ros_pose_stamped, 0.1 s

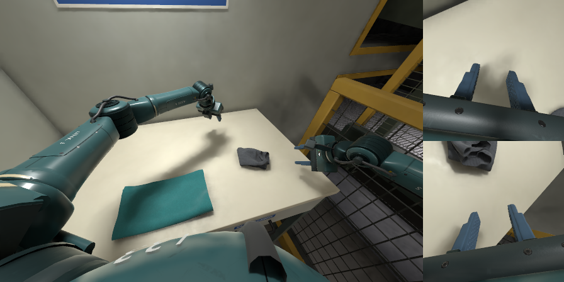R 546 -206 910, 56 33 -76, 76 16 63, 45. L 709 164 915, 51 -13 -85, -20 -98 3, 43. Base. Head 15 42. Camera 110 22 1309, 72 19 -67, 26 -97 0
right_pose: {position: {x: 0.5458, y: -0.2061, z: 0.9103}, orientation: {x: 0.565, y: 0.748, z: 0.321, w: 0.133}}
right_gripper: {position: 0.0450}
left_pose: {position: {x: 0.7089, y: 0.1642, z: 0.9148}, orientation: {x: 0.957, y: -0.092, z: 0.271, w: 0.043}}
left_gripper: {position: 0.0429}
base: {forward: 0.0000, left: 0.0000, turn_left: 0.000}
head: {pan: 0.262, tilt: 0.733}

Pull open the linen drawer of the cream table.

right_pose: {position: {x: 0.5289, y: -0.2125, z: 0.9038}, orientation: {x: 0.607, y: 0.700, z: 0.357, w: 0.119}}
left_pose: {position: {x: 0.7194, y: 0.1843, z: 0.9108}, orientation: {x: 0.963, y: 0.010, z: 0.261, w: 0.060}}
base: {forward: 0.0000, left: -0.0001, turn_left: 0.000}
head: {pan: 0.259, tilt: 0.732}
